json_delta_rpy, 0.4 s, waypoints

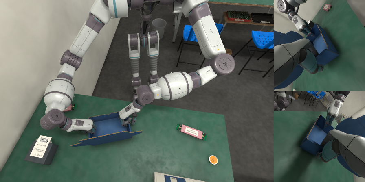R 636 -465 52, 20 0 -98, 3 100 0, 0, tips 22 49 152, 24 73 154, 9 55 79. L 620 -218 54, 37 4 -93, -13 99 -1, 11, tips 21 -34 153, 23 -82 155, 10 -50 92. Base. Camera 897 -195 930, -50 6 -86, 15 99 -2

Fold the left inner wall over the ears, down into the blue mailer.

{"right": {"position": {"x": 0.9, "y": -1.3, "z": -3.4}, "rotation": {"roll": 0.4, "pitch": 0.3, "yaw": 0.0}, "thumb": {"thumb_x": 3.9, "thumb_y": 9.2, "thumb_z": -3.1}, "index": {"index_x": 1.1, "index_y": -9.5, "index_z": -3.0}, "middle": {"middle_x": 0.0, "middle_y": -0.5, "middle_z": 0.5}}, "left": {"position": {"x": 3.2, "y": -0.8, "z": 1.0}, "rotation": {"roll": 0.7, "pitch": 0.5, "yaw": -0.1}, "grip": 0.00, "thumb": {"thumb_x": 2.0, "thumb_y": -20.5, "thumb_z": -6.1}, "index": {"index_x": 4.2, "index_y": 21.4, "index_z": -6.9}, "middle": {"middle_x": -1.1, "middle_y": -4.0, "middle_z": -2.0}}, "base": {"forward": 0.0, "left": -0.1, "turn_left": -0.1}}
